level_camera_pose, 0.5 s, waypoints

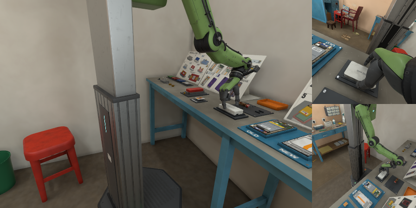R 372 276 730, 13 97 -22, -94 4 -35, 40, tips 15 9 124, 15 84 125, 7 43 74, -10 40 66. Base. Camera 319, 0 35 94, 100 0 0
R593569433513597478406504465040t500500500i500500500m500500500r500500500 B500500500

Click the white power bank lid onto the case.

R593567433515597479407507464040r500500499
